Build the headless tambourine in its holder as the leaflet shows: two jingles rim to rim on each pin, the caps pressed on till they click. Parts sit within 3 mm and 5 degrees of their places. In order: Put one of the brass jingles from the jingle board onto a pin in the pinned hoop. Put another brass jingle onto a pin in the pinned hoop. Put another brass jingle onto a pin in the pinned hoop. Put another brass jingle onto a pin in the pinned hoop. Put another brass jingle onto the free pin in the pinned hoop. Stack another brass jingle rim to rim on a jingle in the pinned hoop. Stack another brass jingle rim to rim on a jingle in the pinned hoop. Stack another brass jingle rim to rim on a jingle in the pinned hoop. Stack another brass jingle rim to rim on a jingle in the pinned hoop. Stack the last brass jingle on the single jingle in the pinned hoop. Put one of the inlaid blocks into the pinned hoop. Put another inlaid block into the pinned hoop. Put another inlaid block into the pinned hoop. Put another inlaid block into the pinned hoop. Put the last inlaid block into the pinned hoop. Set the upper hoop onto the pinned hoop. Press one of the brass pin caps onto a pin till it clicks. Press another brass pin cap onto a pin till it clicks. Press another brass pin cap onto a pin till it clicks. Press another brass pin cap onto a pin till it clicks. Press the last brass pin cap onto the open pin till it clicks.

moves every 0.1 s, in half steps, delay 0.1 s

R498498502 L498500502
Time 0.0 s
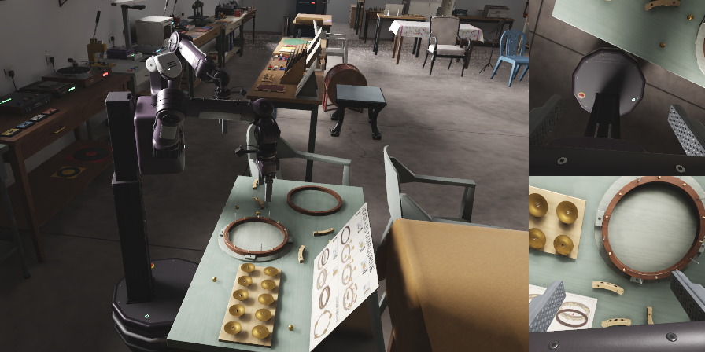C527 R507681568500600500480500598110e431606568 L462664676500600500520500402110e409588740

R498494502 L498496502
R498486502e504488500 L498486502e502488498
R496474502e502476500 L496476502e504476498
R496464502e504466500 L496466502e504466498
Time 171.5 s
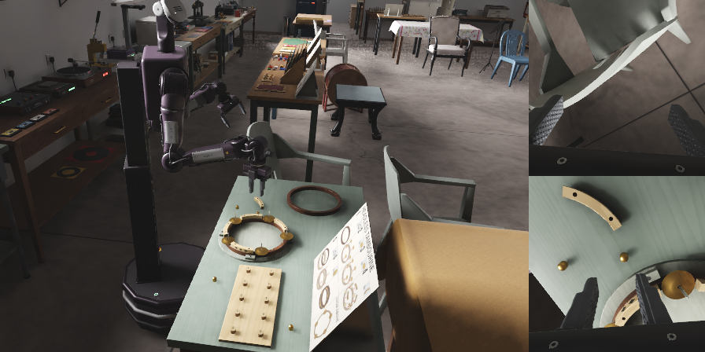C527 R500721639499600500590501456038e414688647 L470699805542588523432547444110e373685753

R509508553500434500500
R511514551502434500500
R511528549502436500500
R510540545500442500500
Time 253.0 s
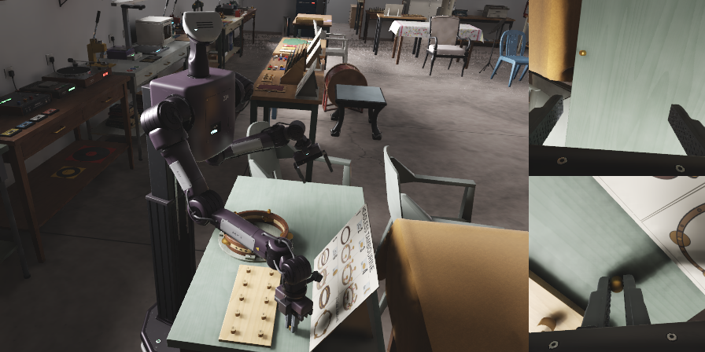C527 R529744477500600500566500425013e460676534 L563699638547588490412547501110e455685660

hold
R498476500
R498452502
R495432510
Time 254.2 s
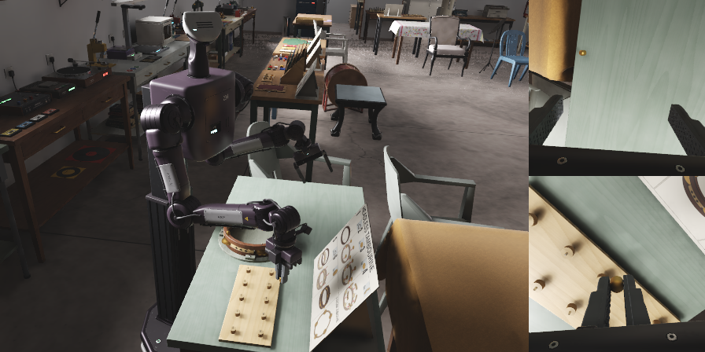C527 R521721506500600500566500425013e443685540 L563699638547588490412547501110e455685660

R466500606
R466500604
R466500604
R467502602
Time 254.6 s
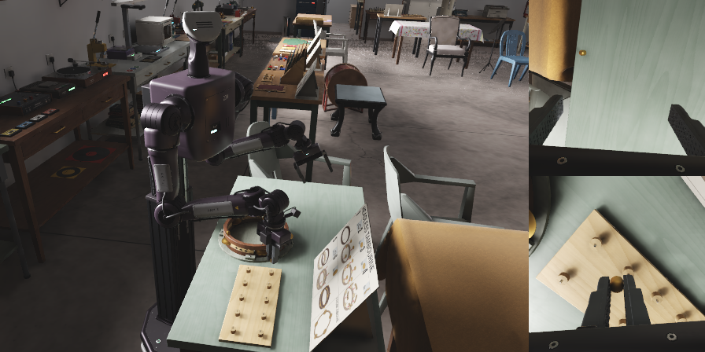C527 R514721529500600500566500425013e430687544 L563699638547588490412547501110e455685660

R469502600
R469502596
R471504591
R476506571
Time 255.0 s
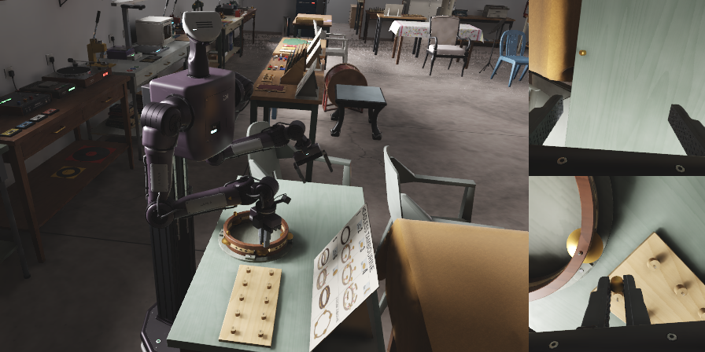C527 R507722551500600500566500425013e422687544 L563699638547588490412547501110e455685660

R483508547
R493506522
R498502506
hold
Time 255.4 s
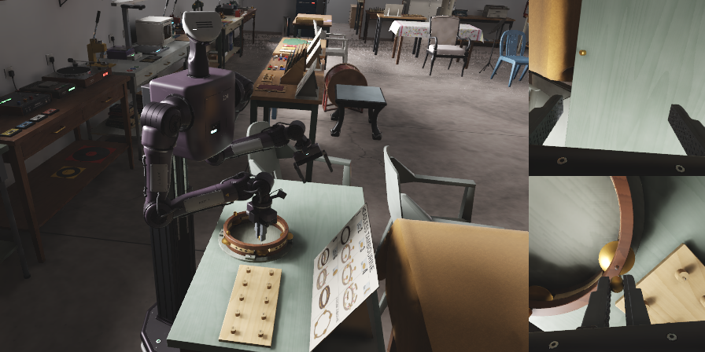C527 R505723560499600500566500425013e420687543 L563699638547588490412547501110e455685660

hold
hold
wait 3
R502510502
R506520504
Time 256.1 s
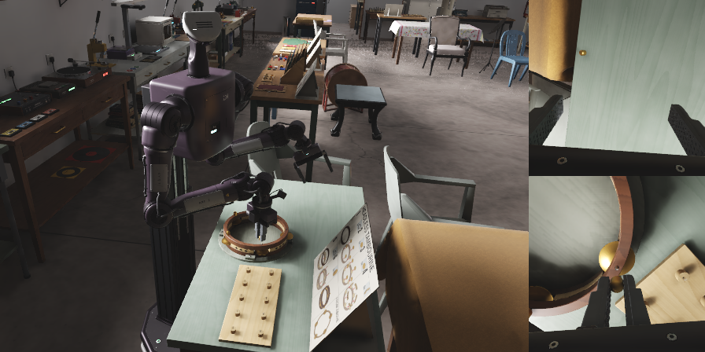C527 R505723560500600500566500425013e420687544 L563699638547588490412547501110e455685660

R504520504
R502514504500500498500
R498510502
R498508500
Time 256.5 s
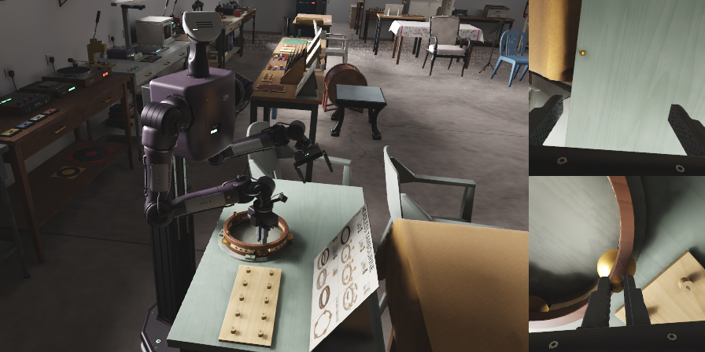C527 R506728561500600500566500425013e421688545 L563699638547588490412547501110e455685660

R498510498
R498514498
R498514498
R498516498
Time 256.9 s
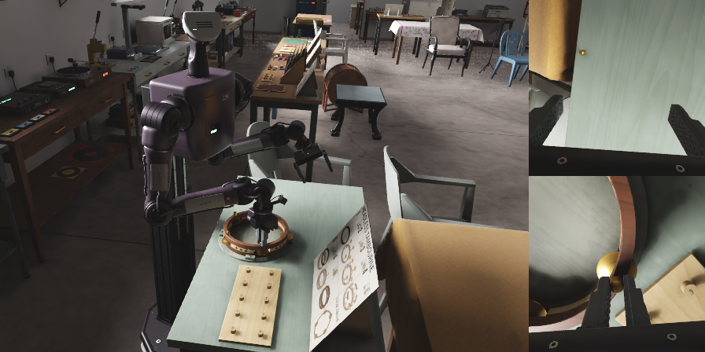C527 R506730561500600500566500425013e420688547 L563699639547588490412547501110e455685660

R496516498
hold
hold
R496510498
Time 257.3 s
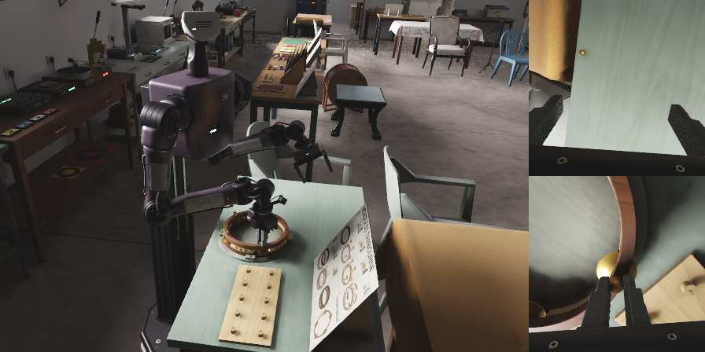C527 R506730561501600500566500425013e420688547 L563699639547588490412547501110e455685660

R496502498
R496496498
R496490498
hold
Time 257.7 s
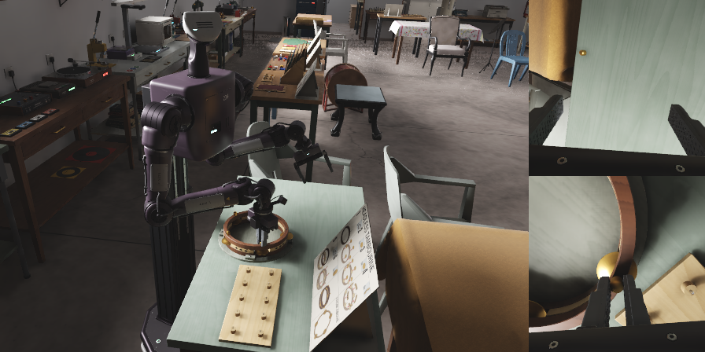C527 R506730561500600500566500425013e420688546 L564699638547588490412547501110e455685660

hold
hold
hold
R498498498
R498504498500500500515
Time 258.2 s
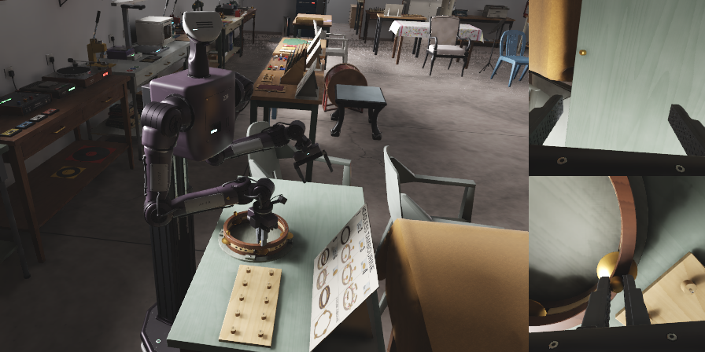C527 R506729561500600500566500425013e420688546 L563699639547588490412547501110e455685660

hold
hold
hold
hold
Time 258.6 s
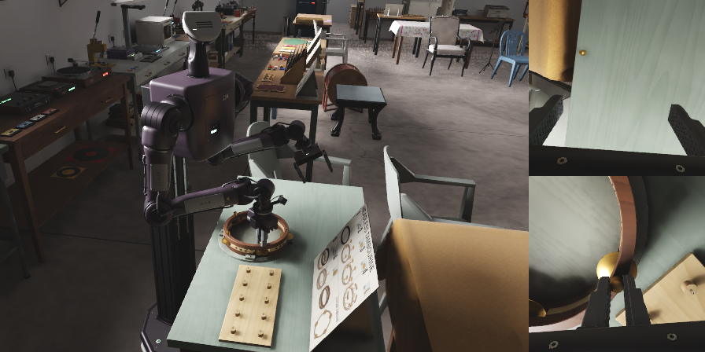C527 R506730561500600500566500425020e420688546 L563699638547588490412547501110e455685660

hold
hold
hold
R498480500
R498460496498502500500
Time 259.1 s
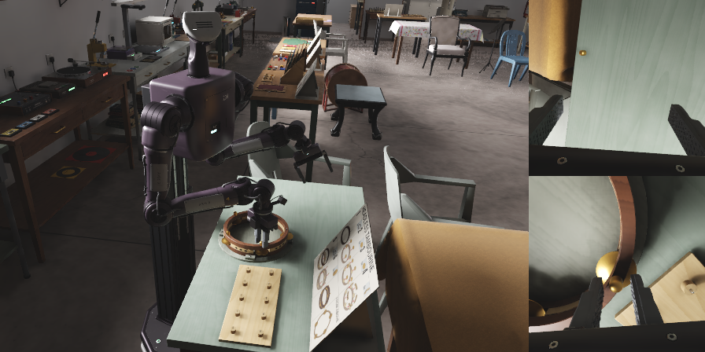C527 R506730560500600500566500425028e420688546 L563699638547588490412547501110e455685660

R492450470496510496500
R483452443493520490500
R476458427491526487500
R474466423491528485500
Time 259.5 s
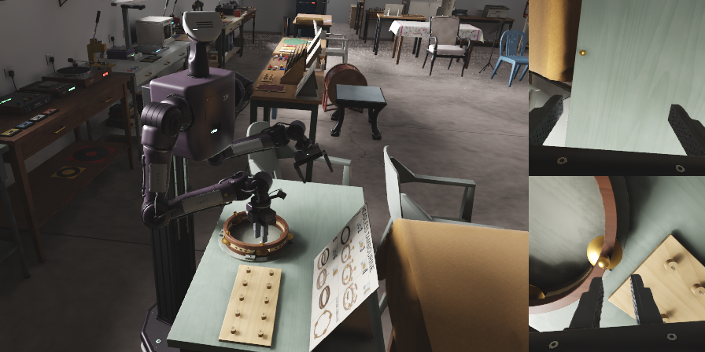C527 R505720554504600497560495420028e418686539 L563699638547588490412547501110e455685660

R476470421489528485500
R476472421489528485500
R476472421491530483500
R476474421493528484500
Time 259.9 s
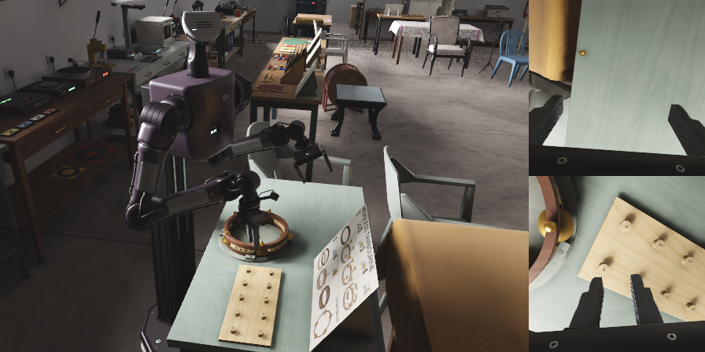C527 R499713536513598487540483410028e408682531 L563699638547588490412547501110e455685660

R476472421493528484500
R476472421493528482500e463494520
R478472423493526480500e468502536
R478472423493526480500e482508545
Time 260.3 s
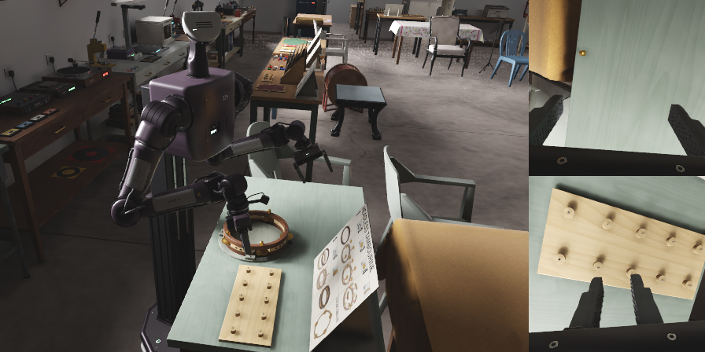C527 R494707518523595479517474405028e399680533 L563699638547588490412547501110e455685660

R478472425495526482500e497514558
R478472427495526482500e513518567
R483478441497520484500e523518559
R486486459497514488500
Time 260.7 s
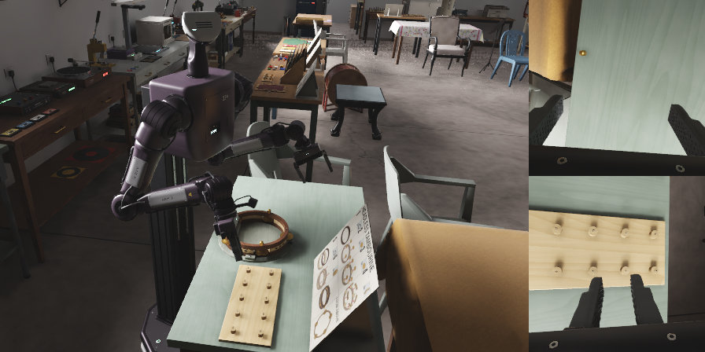C527 R489701501532590470494470405028e398683547 L563699638547588490412547501110e455685660

R493494480
hold
R498500502500500500500
R498500502
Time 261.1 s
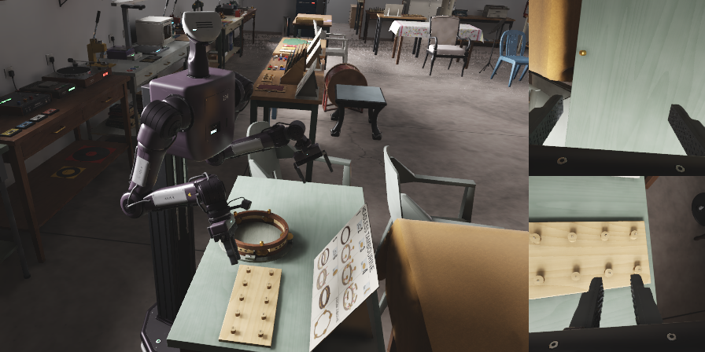C527 R487699495534588466486469406028e402685553 L563699638547588490412547501110e455685660

hold
R500498502
hold
L508504498502502502460
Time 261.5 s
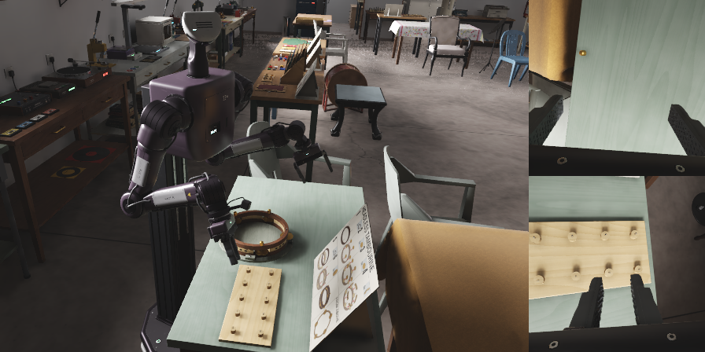C527 R487699495534588467486470406028e402685553 L563699638547588490412547501110e455685660

L524510497504504506460
L546520492505506512460
L567532487507510518500
L583538486509514522460
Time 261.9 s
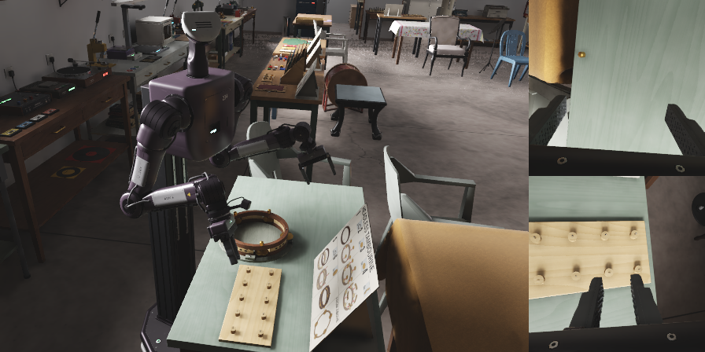C527 R487699496535588467486470406028e402685553 L569702637542590491410542505096e464687658

L587538487511514525460
L585538486509514524465
L583540486509514522500
L581542486507514522500
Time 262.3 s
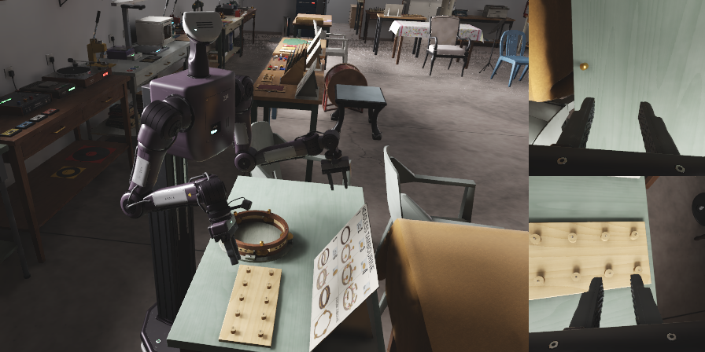C527 R488699495534588467486470406028e402685553 L588711633523597495404524517038e491688652

L577546486505514522500
L569554488505512518500
L559562491505510514500
L540558494503506510500
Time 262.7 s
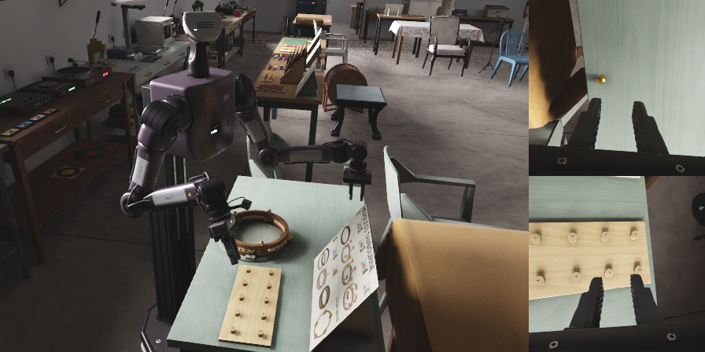C527 R487699496534588467486470406028e402685553 L606722630506600499404506528032e514679649

L520548495500504506500
L506532498
L498512500500500498500
hold
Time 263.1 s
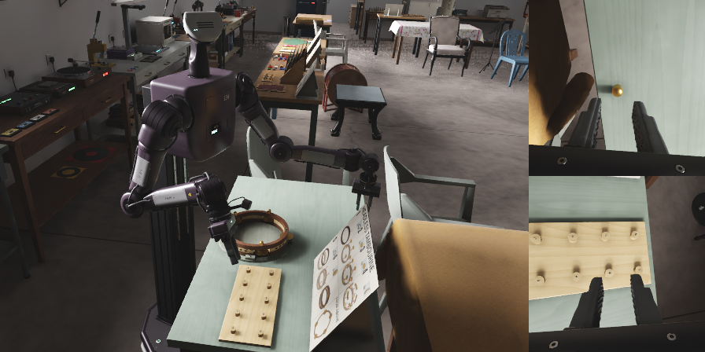C527 R487699496534588467486470406028e402685553 L612733629499600500405499532032e523673648

hold
hold
hold
hold
L498498498
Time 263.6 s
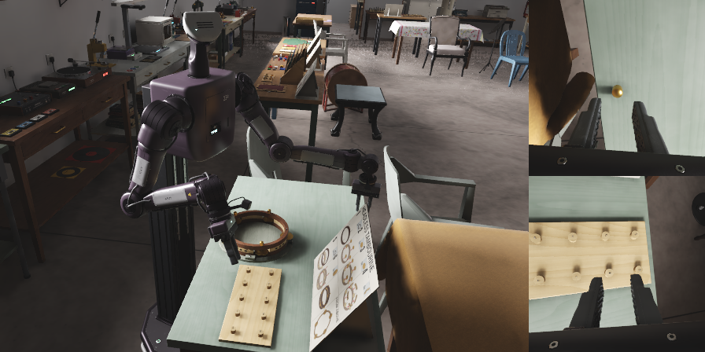C527 R487699496534588467486470406028e402685553 L612733629500600500405500531032e523673648

hold
hold
hold
L498512500
L496526500
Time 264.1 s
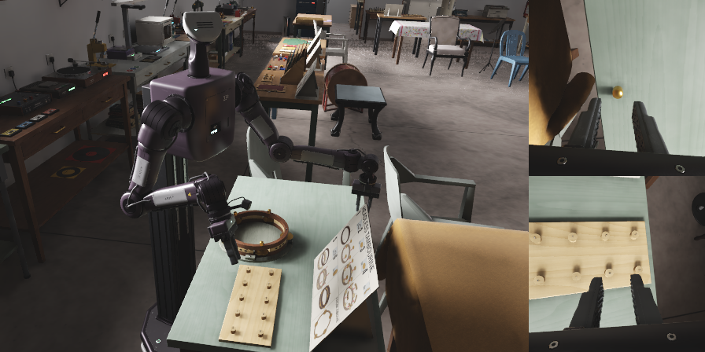C527 R487699496534588467486470406028e402685553 L612733629500600500405500531032e523673648

L496534500
L498538500
L498534502
L496524502
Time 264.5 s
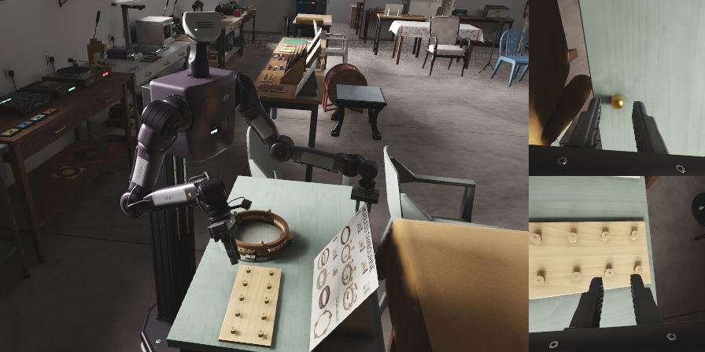C527 R487699496534588467486470406028e402685553 L612741628500600500405500531032e524672648

L498512500
L498502500
hold
L496498500500500500468
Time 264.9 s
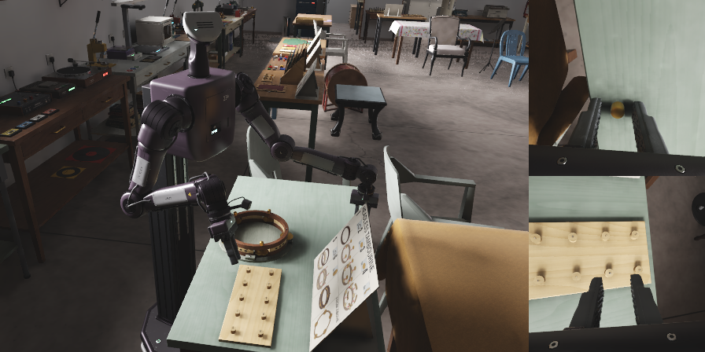C527 R487699496534588467486470406028e402685553 L612744628500600500405500531032e525672648

hold
hold
hold
hold
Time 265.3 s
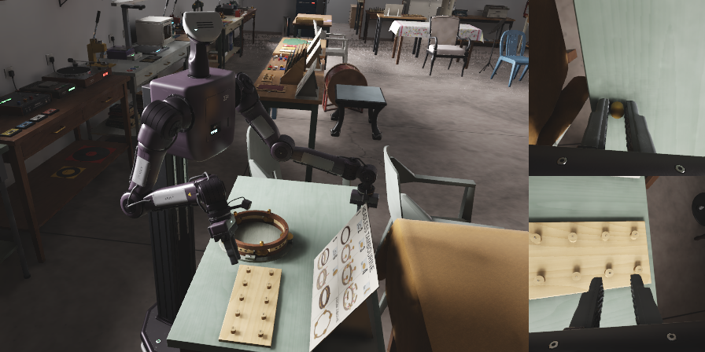C527 R487699496534588467486470406028e402685553 L612744628500600500405500531013e525672648

hold
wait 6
L498478502
L498456500
L490434495
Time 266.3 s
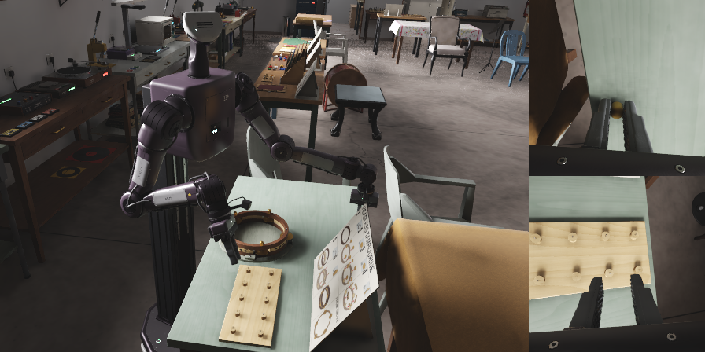C527 R487699496534588467486470406028e402685553 L612743628500600500405500531013e524672648

L480422491500502500500
L463424482500504500500
L442438469500506502500
L424458460500506502500
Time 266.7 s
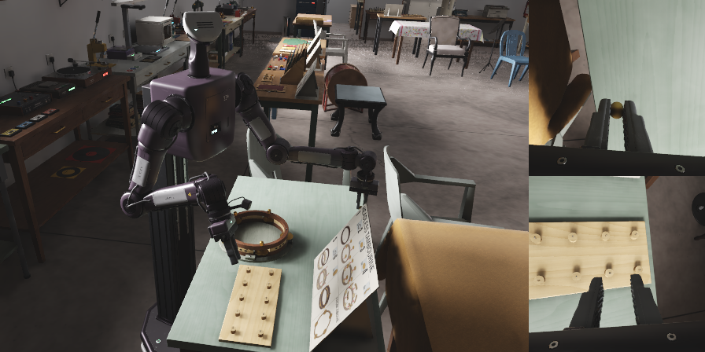C527 R487699496534588467486470406028e402685553 L608727626501600500406501533013e519676647

L414478453500508502500
L407492449500508502500
L405498449500508500500
L405500449500510500500e438522507
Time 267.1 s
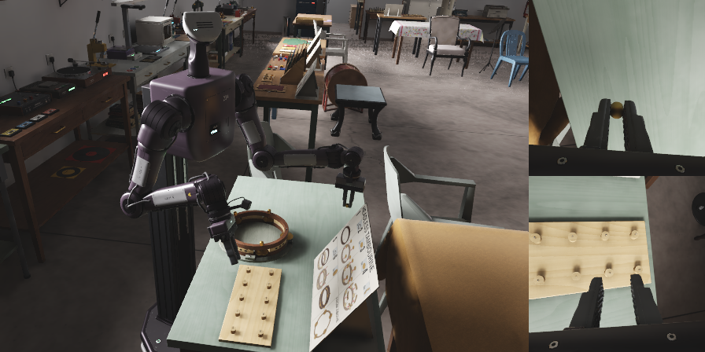C527 R487699496534588467486470406028e402685553 L590721617500600500407501538013e505683645

L407500449500510502500
L407500449500508502500
L407500449500508502500
L407500449500508502500
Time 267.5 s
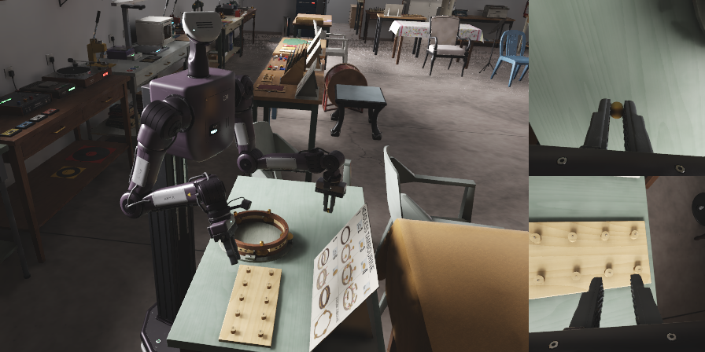C527 R487699496534588467486470406028e402685553 L569721605501600500410501544013e491687647

L408500451500508500500
L410500453500510500500
L412500453500508502500
L414502453498508502500
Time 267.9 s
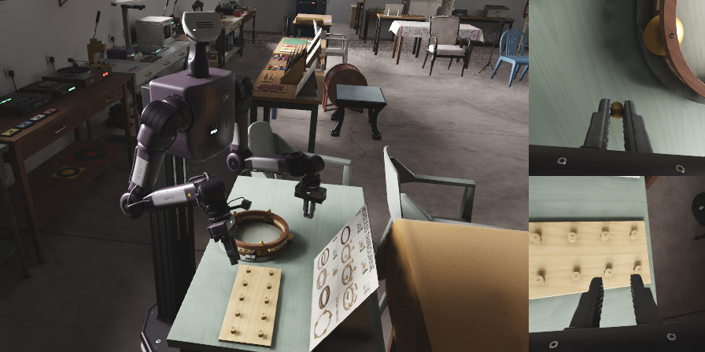C527 R487699495534588467486470406028e402685553 L548721594501600500413500550013e481689651

L420504458498508500500
L440506469500506500500
L459508480
L480506491
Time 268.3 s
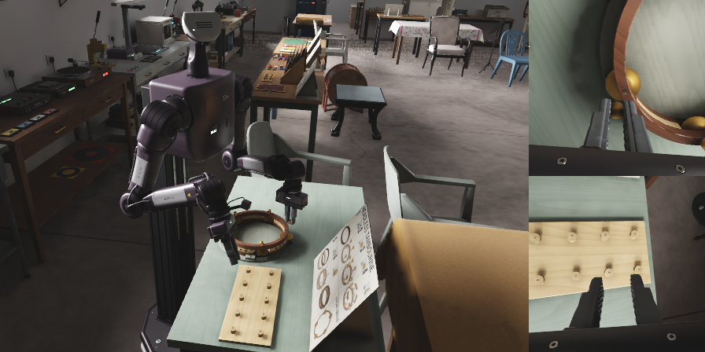C527 R487699495534588467486470406028e402685553 L532722585501600500416501554013e477689654

hold
hold
hold
hold
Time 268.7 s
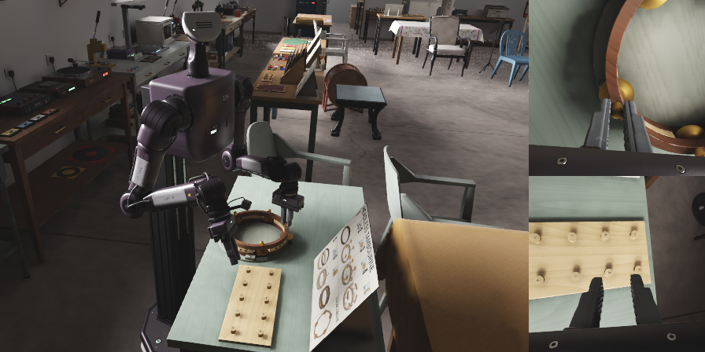C527 R487699495534588467486470406028e402685553 L529723584500600500416500555013e476689654

hold
L500498504
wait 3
L502510508
L505520514500502500500
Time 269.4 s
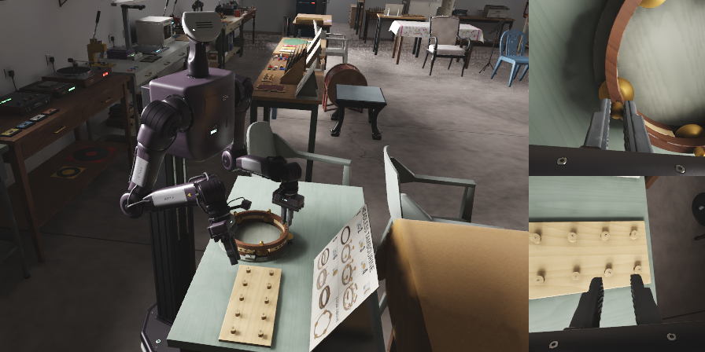C527 R487699495534588467486470406028e402685553 L529723584500600500416500555013e476689654

L503520512
L500514506
L500512502
L498510500
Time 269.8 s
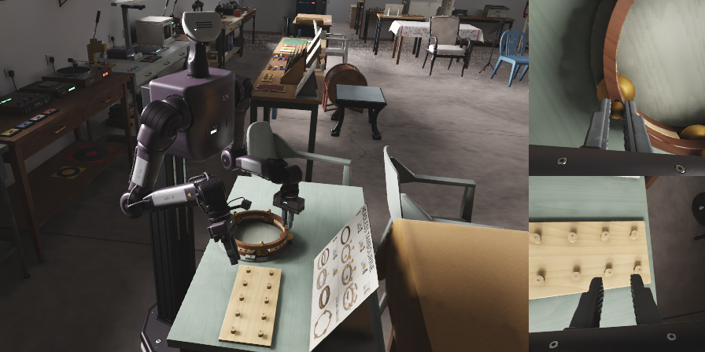C527 R487699495534588467486470406028e402685553 L530727586500600500417500555013e475689656

L498510502
L500514502
L500514502
L500514502
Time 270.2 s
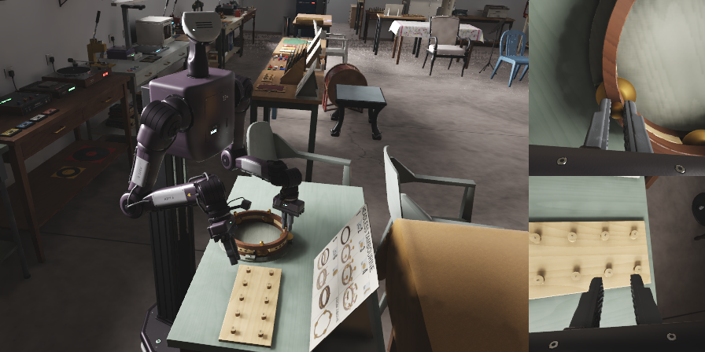C527 R487699495534588467486470406028e402685553 L530729585500600500417500555013e475689656

L500514502
hold
hold
L500508502
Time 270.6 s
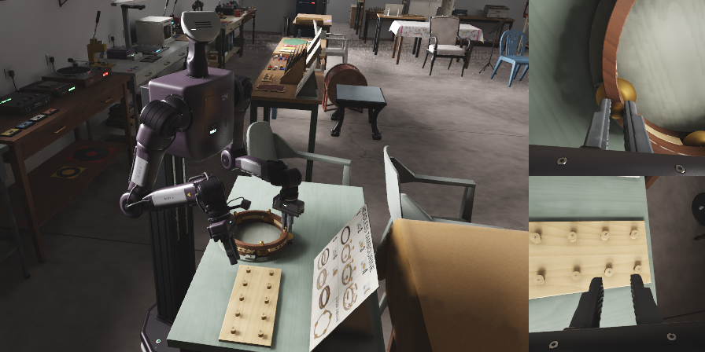C527 R487699496535588467486470406028e402685553 L530730585500600500417500555013e476689656

L500502502
L500496502
L500490502
hold
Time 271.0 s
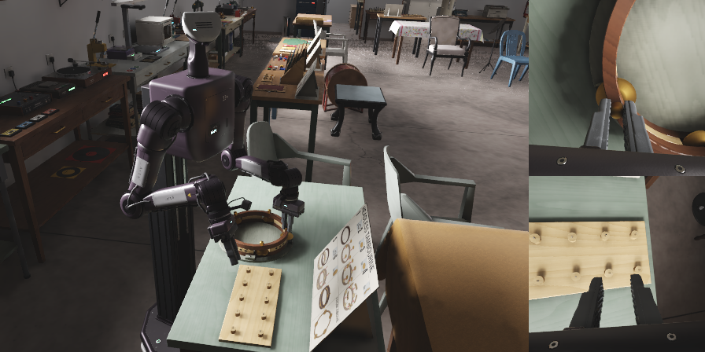C527 R487699495534588467486470406028e402685553 L530729585500600500417500555013e475689656

L498492502
hold
hold
L500502502
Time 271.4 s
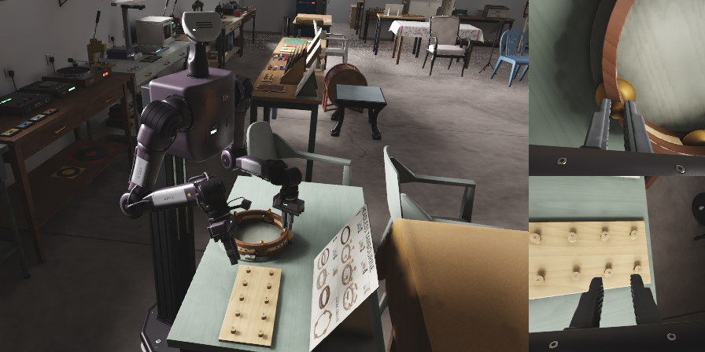C527 R487699495535588467486470406028e402685553 L530729585501600500417500555013e475689656

L500506502500500500515
L498504502
hold
hold
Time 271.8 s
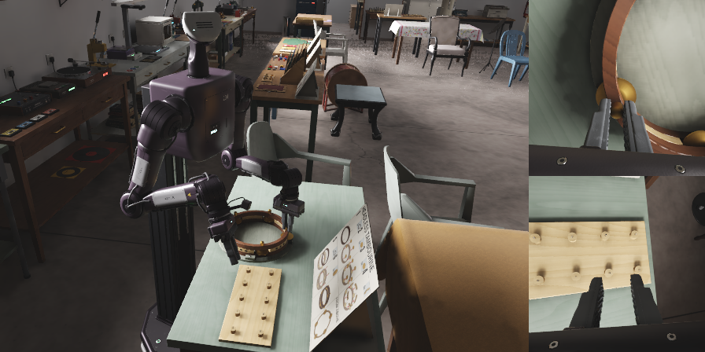C527 R487699495534588467486470406028e402685553 L530730585500600500417500555020e475689656

hold
hold
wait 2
L500484502
L498466504500500500540
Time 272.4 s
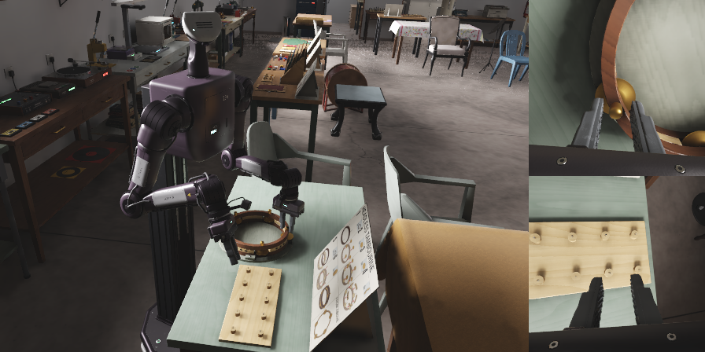C527 R487699495534588467486470406028e402685553 L530730585500600500417500555028e475689656

L489450515498500500540
L476444531498500500540
L466454546500500500540
L457470558502500500540
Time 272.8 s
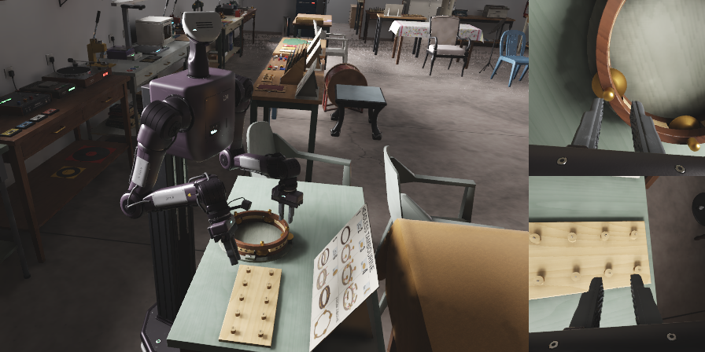C527 R487699495534588467486470406028e402685553 L528720589501600499417501555028e473689657

L453482562502500502540e459490554
L455490560500500502528
L465496548500500500500
L476498531
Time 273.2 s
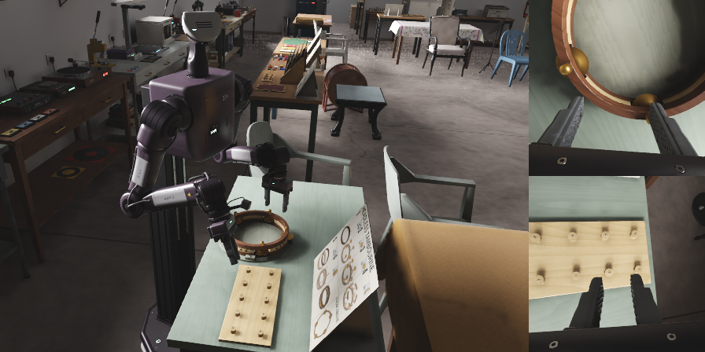C527 R487699496534588467486470406028e402685553 L518715601500600500417500555068e463686669

L487498515
L496500506
hold
hold
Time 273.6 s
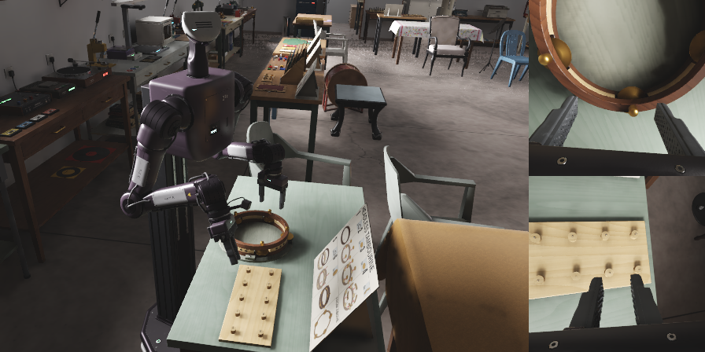C527 R487699495534588467486470406028e402685553 L515715606500600500417500555080e460685673

hold
hold
hold
hold
